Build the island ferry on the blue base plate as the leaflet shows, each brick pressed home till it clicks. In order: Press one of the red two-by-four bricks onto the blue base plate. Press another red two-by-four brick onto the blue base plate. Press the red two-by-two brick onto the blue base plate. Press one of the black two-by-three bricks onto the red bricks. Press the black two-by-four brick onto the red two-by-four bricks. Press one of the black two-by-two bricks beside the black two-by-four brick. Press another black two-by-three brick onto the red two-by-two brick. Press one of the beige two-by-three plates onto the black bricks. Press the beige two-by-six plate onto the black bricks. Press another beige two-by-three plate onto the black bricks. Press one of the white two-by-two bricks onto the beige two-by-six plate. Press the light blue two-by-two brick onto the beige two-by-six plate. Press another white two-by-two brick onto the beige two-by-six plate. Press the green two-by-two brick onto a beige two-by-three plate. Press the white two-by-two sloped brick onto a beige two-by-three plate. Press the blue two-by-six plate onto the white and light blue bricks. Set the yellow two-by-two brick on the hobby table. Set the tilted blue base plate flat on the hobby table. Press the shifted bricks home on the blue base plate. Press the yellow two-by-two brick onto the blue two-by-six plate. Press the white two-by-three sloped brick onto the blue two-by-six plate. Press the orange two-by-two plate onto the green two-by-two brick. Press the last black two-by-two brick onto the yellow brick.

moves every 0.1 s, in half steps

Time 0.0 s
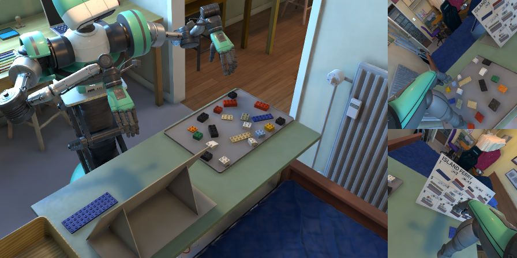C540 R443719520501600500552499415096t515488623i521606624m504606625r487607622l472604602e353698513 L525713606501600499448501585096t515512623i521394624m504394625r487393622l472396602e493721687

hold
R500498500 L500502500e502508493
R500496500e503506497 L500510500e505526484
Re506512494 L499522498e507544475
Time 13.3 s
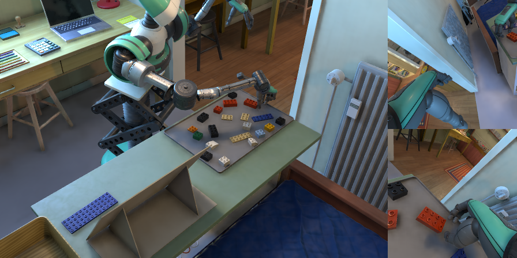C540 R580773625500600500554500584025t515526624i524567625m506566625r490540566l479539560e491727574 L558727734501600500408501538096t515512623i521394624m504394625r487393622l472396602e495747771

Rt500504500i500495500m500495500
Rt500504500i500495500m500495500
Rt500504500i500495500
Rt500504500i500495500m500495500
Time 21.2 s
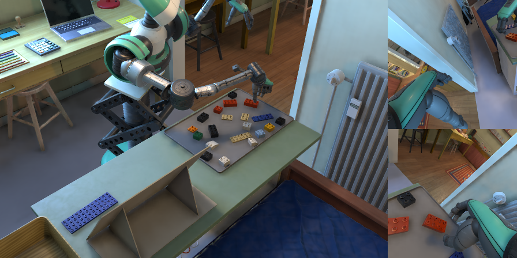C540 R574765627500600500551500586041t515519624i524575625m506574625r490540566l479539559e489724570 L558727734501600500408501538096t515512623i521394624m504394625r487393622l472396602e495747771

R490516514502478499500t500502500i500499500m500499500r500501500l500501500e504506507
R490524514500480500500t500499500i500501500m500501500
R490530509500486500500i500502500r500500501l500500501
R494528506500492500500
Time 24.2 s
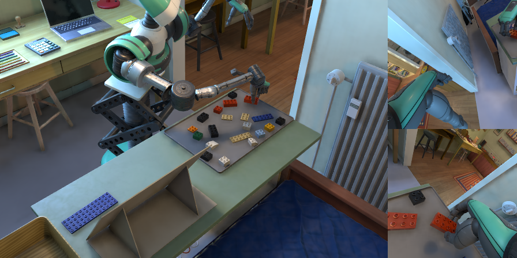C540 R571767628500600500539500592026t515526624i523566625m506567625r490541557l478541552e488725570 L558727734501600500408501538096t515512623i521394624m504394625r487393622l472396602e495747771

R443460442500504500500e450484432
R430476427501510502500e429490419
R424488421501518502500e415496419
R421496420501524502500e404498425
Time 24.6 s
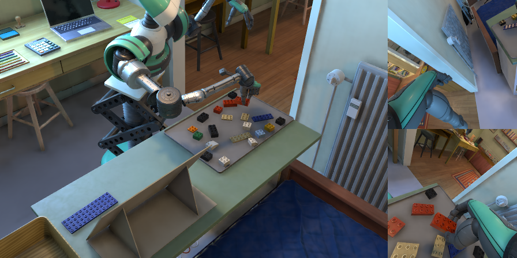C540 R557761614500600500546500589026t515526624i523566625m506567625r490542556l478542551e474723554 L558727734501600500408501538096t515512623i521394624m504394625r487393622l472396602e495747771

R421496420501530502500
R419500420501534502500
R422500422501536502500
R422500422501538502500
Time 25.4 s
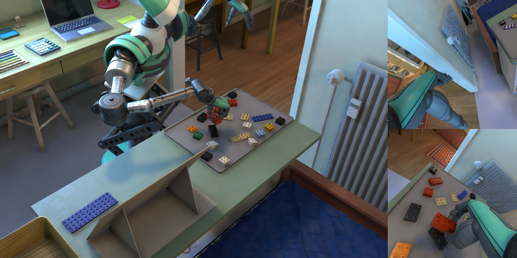C540 R523760580501600500584499554026t515526624i523566625m506567625r490542556l478542551e424717537 L558727734501600500408501538096t515512623i521394624m504394625r487393622l472396602e495747771

R422500422501538502500
R424498421499538502500
R424498421499536502500
R424500421500536500500e405466544
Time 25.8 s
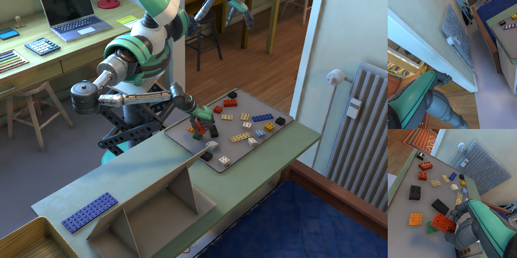C540 R506760562500600500596500528026t515526624i523566625m506567625r490542556l478542551e400708542 L558727734501600500408501538096t515512623i521394624m504394625r487393622l472396602e495747771

R422500422500536500500e409472551
R421498420501538502500e420472554
R423500419499538502500e430476553
R424500421498536501500
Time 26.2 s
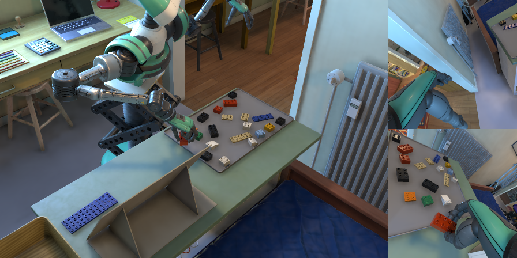C540 R489760545500600500600500501026t515526624i523566625m506567625r490542556l478542551e382702554 L558727734501600500408501538096t515512623i521394624m504394625r487393622l472396602e495747771

R422500422500536500500
R422500422501538502500
R424500421499538502500
R424500421499536502500
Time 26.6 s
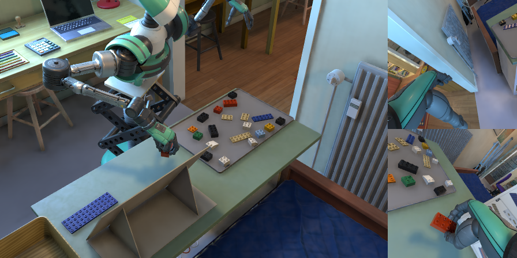C540 R472760528500600500596500473026t515526624i523566625m506567625r490542556l478542551e372698565 L558727734501600500408501538096t515512623i521394624m504394625r487393622l472396602e495747771

R424500421500536500500e476494537
R424498421500536500500e480498531
R422498422498536501500e488498522
R422498422499536502500
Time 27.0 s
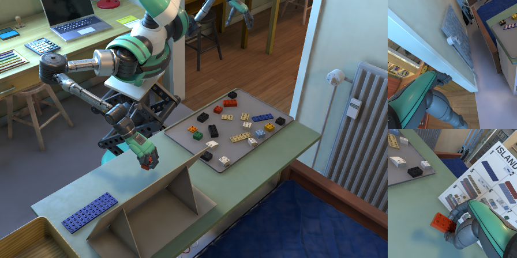C540 R455760511500600501585500448026t515526624i523566625m506567625r490542556l478542551e368697572 L558727734501600500408501538096t515512623i521394624m504394625r487393622l472396602e495747771

R422500422501534502500
R424500421500528500500
R423500419498520501500
R424502421498514501500
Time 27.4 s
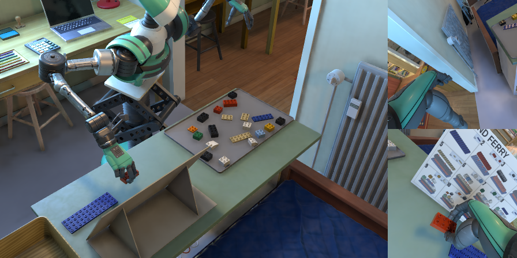C540 R438760494500600501573500431026t515526624i523566625m506567625r490542556l478542551e367697573 L558727734501600500408501538096t515512623i521394624m504394625r487393622l472396602e495747771

R428508428
R436510436
R451520450
R467528466
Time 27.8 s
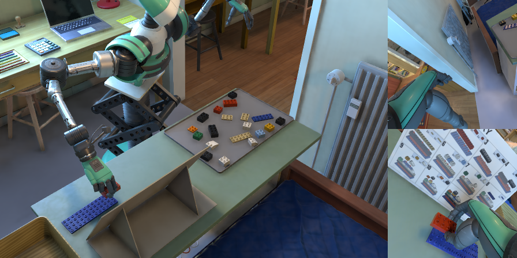C540 R425763480500600501571500429026t515526624i523566625m506567625r490542556l478542551e368702569 L558727734501600500408501538096t515512623i521394624m504394625r487393622l472396602e495747771

R482528482
R496522495
R500512500
hold
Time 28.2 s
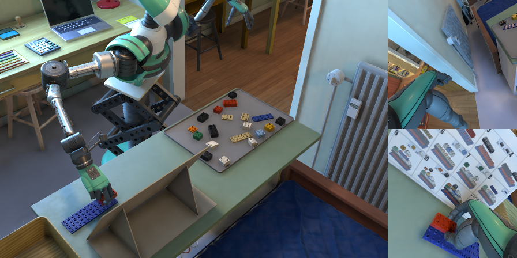C540 R422768478500600501571500429026t515526624i523566625m506567625r490542556l478542551e369704568 L558727734501600500408501538096t515512623i521394624m504394625r487393622l472396602e495747771

hold
hold
R496500501500502500500
R490502503500504500500
R489506504
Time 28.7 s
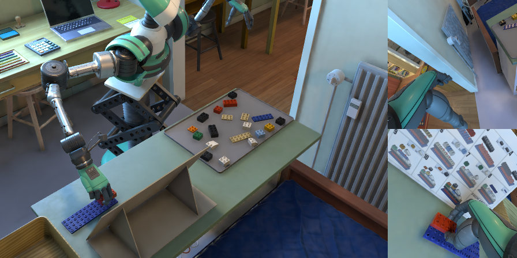C540 R422769478500600501570500428026t515526624i523566625m506567625r490542556l478542551e369704568 L558727734501600500408501538096t515512623i521394624m504394625r487393622l472396602e495747771

R490508503500502500500
R494508502
R496506501
hold
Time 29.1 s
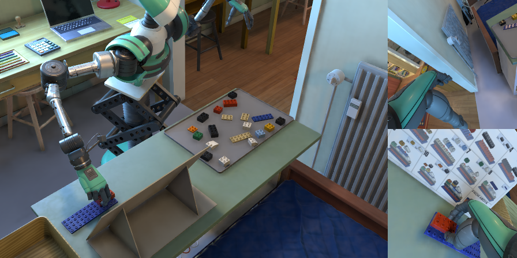C540 R420770479500600501569500428026t515526624i523566625m506567625r490542556l478542551e368704569 L558727734501600500408501538096t515512623i521394624m504394625r487393622l472396602e495747771

R500502500
hold
hold
hold
R499502502
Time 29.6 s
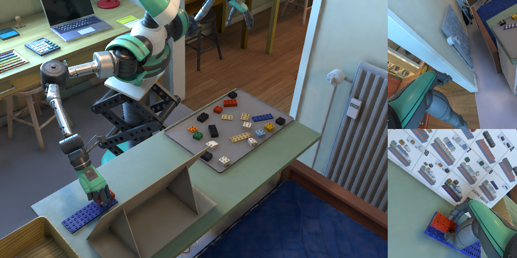C540 R420771479500600501569500428026t515526624i523566625m506567625r490542556l478542551e368704569 L558727734501600500408501538096t515512623i521394624m504394625r487393622l472396602e495747771

R499506502
R498508501499500498500
R500506500
R500506500
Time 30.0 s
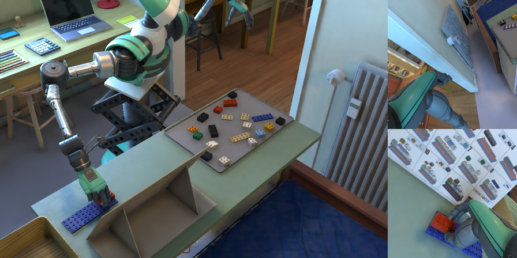C540 R420772479501600500569500428026t515526624i523566625m506567625r490542556l478542551e368705569 L558727734501600500408501538096t515512623i521394624m504394625r487393622l472396602e495747771

R500504500
R500504500
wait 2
R500506500
R499510502
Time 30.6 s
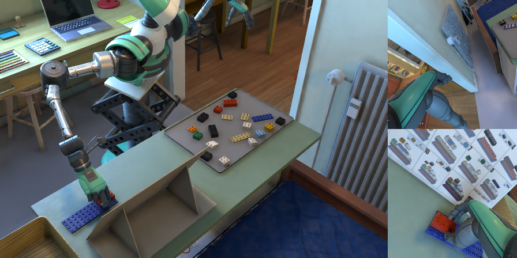C540 R420772479501600500569499428025t515526624i523566625m506567625r490542556l478542551e368705569 L558727734501600500408501538096t515512623i521394624m504394625r487393622l472396602e495747771

R499514502
R499518502
R497522503
R497526505
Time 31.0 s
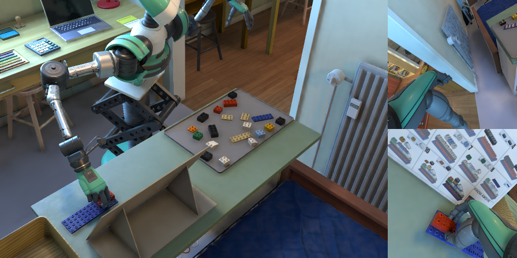C540 R420773479502600499569498428025t514526624i523566625m506567625r490542556l478542551e368705569 L558727735501600500408501538096t515512623i521394624m504394625r487393622l472396602e495747771

R497528505
R497530505
R495530506
R495536506
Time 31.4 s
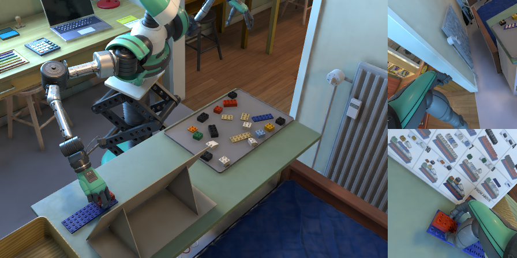C540 R420774479502600499569498427025t514527623i523567625m506567625r490542556l478542551e368706569 L558727735501600500408501538096t515512623i521394624m504394625r487393622l472396602e495747771

R495540506
R499504496500500500500
R499504498502500501500
hold
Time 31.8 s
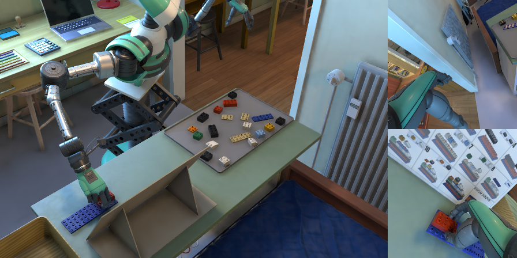C540 R420774479501600500569499427025t515526624i523566625m506567625r490542556l478542551e368705569 L558727734501600500408501538096t515512623i521394624m504394625r487393622l472396602e495747771

hold
hold
R500506500
hold
R501502502501498502500
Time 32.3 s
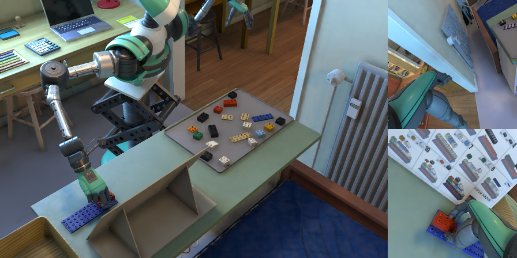C540 R420774479501600499569499427025t515526624i523567625m506567625r490542556l478542551e368705569 L558727734501600500408501538096t515512623i521394624m504394625r487393622l472396602e495747771

R501498502499498504500
R501496502497500505500
R501492502495500506500 L500500500
R501490502t503531488i498483495r500501499
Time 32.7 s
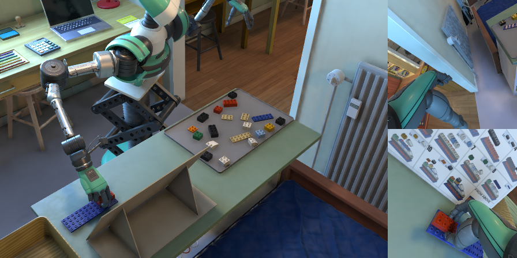C540 R420773479498600497569500428025t515526624i523567625m506567625r490542556l478542551e368703570 L558727734501600500408501538096t515512623i521394624m504394625r487393622l472396602e495747771

R500492500499500502500
R500494500
R500494500
hold
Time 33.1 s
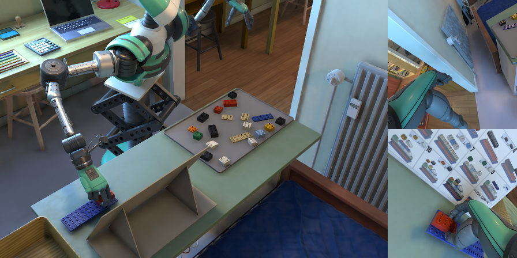C540 R420772479497600497569500428025t514527624i523567625m506567625r490543556l478542551e368703570 L558727734501600500408501538096t515512623i521394624m504394625r487393622l472396602e495747771

hold
hold
R498500499505500494500
R497500497511500488500
R496498495514500485500
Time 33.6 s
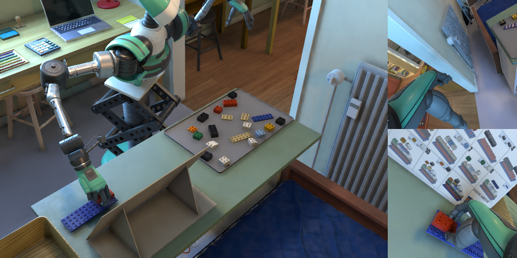C540 R419772479501600501569500428025t514527624i523567625m506567625r490543556l478542551e368705569 L558727734501600500408501538096t515512623i521394624m504394625r487393622l472396602e495747771

R494498495516500485500
R494496494516500485500
R496496493516500485500
R496498495514500485500
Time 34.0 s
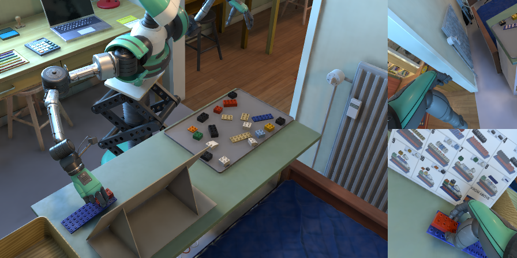C540 R419771478513598513569500428025t514526624i523567626m506567625r490543556l478542551e370710566 L558727734501600500408501538096t515512623i521394624m504394625r487393622l472396602e495747771

R497500497511502488500
R498500499
R500500500502500499500
hold
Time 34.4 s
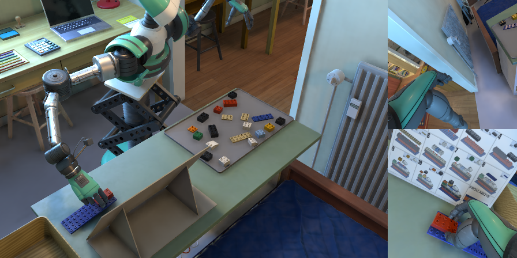C540 R419771478518597517569500428025t514526624i523567626m506567625r490543556l478542551e370711565 L558727734501600500408501538096t515512623i521394624m504394625r487393622l472396602e495747771

hold
R498506501
R498510501
R500510500
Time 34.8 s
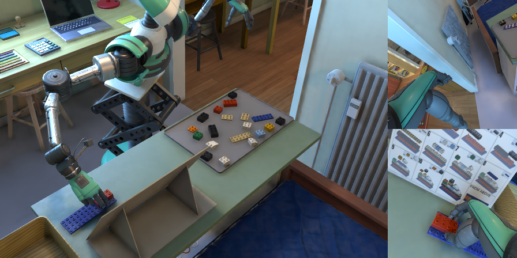C540 R418772478518597517569500428025t514526624i523567626m506567625r490543556l478542551e370712565 L558727734501600500408501538096t515512623i521394624m504394625r487393622l472396602e495747771

R500508500
R500506500
R500504500t502524492i499487496m500489496
Rt501508498i500496499m500496499
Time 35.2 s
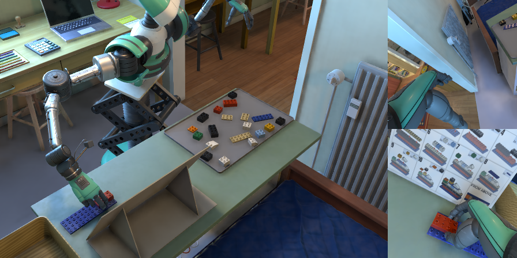C540 R419773478518597517569500428026t514526624i524567626m506567625r490543556l478542551e371712565 L558727734501600500408501538096t515512623i521394624m504394625r487393622l472396602e495747771

R500502500t500499500i500501500m500501500
Rt500499500i499502500
Rt500499500i499502500m500502500
Rt500499500i500503500m500503501
Rt501495500i500506500m500507501r500499501l500499501
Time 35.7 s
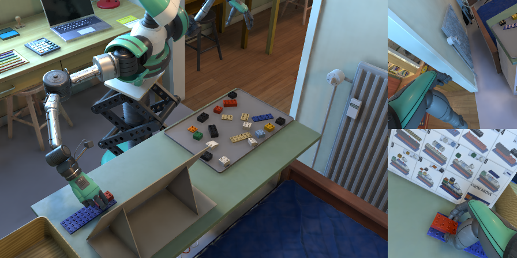C540 R419774478518597517569500428031t514523624i523569626m506568624r490543556l478542551e371712565 L558727734501600500408501538096t515512623i521394624m504394625r487393622l472396602e495747771

Rt501489500i500510500m500514501r500499502l500500503
Rt501486500i500514500m500523500r500499505l500499504
Rt500484500i500516500m500528499r500499504l501498506
Rt500486500i500516499m499529497r500499507l501498503
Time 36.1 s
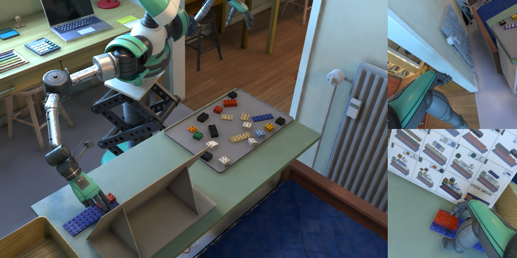C540 R419773478518597517569500428061t515510624i523584626m506588625r490541560l478541555e371712565 L558727734501600500408501538096t515512623i521394624m504394625r487393622l472396602e495747771

Rm499522497l500499502
Ri500505500m500499501r500499504l500500502
Rm501489502r500500502
Ri500499500
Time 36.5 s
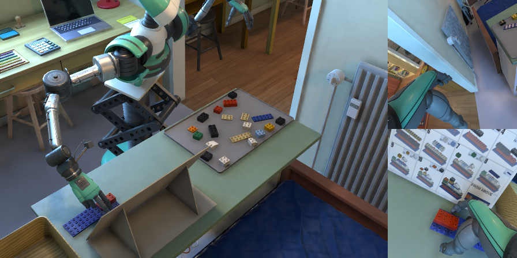C540 R419774478518597517569500428082t515500624i523594625m506600624r490540565l478540558e371712565 L558727734501600500408501538096t515512623i521394624m504394625r487393622l472396602e495747771

Rm500493501r500500501
Rl501499501
R500498500
R500496500
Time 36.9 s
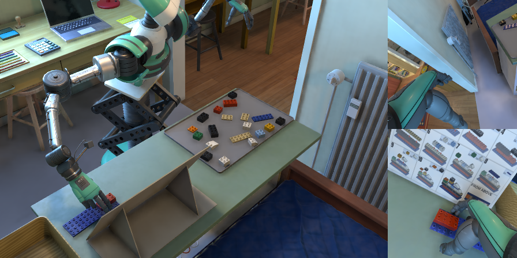C540 R419774478518597518569500428078t515500624i523593625m506593625r490540566l479539559e371712565 L558727734501600500408501538096t515512623i521394624m504394625r487393622l472396602e495747771

R500490500
R500484500
R500476500
R500474500
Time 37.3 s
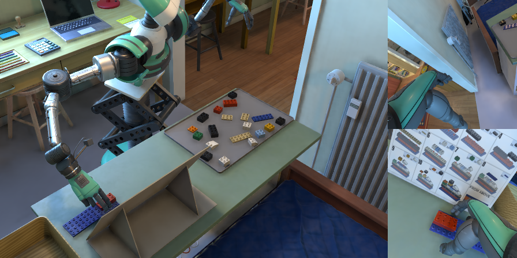C540 R419770478518597517569500428078t515500624i523593625m506593625r490540566l479539559e370711565 L558727734501600500408501538096t515512623i521394624m504394625r487393622l472396602e495747771

R501482502500504500500
R503492503498510501500
R504498505499518502500
R501498504499524502500
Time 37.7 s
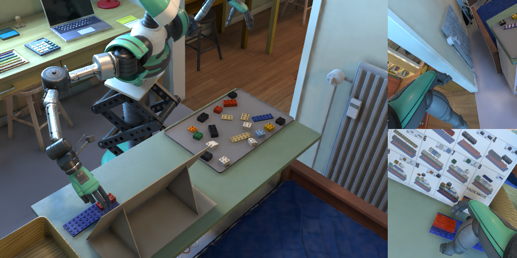C540 R419768479518597515563500423078t515500624i523593625m506593625r490540566l479539559e369709567 L558727734501600500408501538096t515512623i521394624m504394625r487393622l472396602e495747771

R501498504497528503500
R501500504495532506500
R503500503497532505500
R503498503497532505500
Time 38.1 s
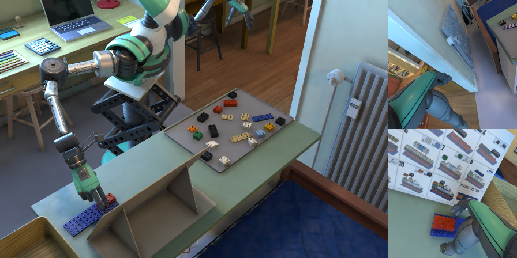C540 R419768479518598509545500410078t515500624i523593625m506593625r490540566l479539559e367701571 L558727734501600500408501538096t515512623i521394624m504394625r487393622l472396602e495747771

R501498504497532505500
R501498504497532505500
R503498503499532504500
R503498503499532504500
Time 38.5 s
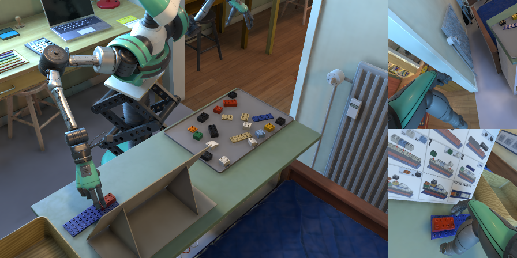C540 R420768479516599504522500402078t515500624i523593625m506593625r490540566l479539559e371688571 L558727734501600500408501538096t515512623i521394624m504394625r487393622l472396602e495747771

R503500503499532504500
R503500503499532504500
R502498501499534504500
R502498501500534506500
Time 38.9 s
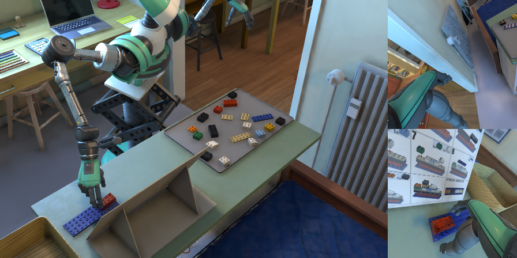C540 R420768480512599500498500400078t515500624i523593625m506593625r490540566l479539559e378678569 L558727734501600500408501538096t515512623i521394624m504394625r487393622l472396602e495747771

R502498501500534506500
R502498501501532504500
R502498501501532504500
R503500503502532506500
